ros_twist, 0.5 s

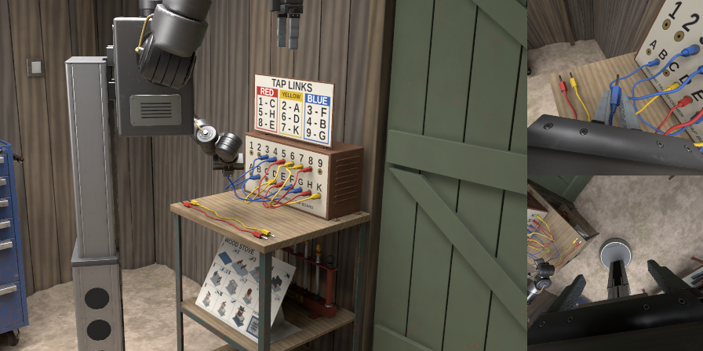R 379 -77 1444, 0 0 -100, 0 -100 0, 110. L 321 538 949, 10 76 -64, 99 -13 0, 17. Base. Camera 1 -1576 1510, 20 94 -26, 98 -21 2

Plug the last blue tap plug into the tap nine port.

right_twist: {linear: {x: 0.000, y: 0.000, z: 0.000}, angular: {x: 0.00, y: 0.00, z: 0.00}}
right_gripper: {position: 0.110}
left_twist: {linear: {x: 0.153, y: -0.145, z: 0.088}, angular: {x: -0.01, y: 0.00, z: -0.88}}
left_gripper: {position: 0.000}
cmd_vel: {linear: {x: 0.000, y: 0.000}, angular: {z: 0.000}}
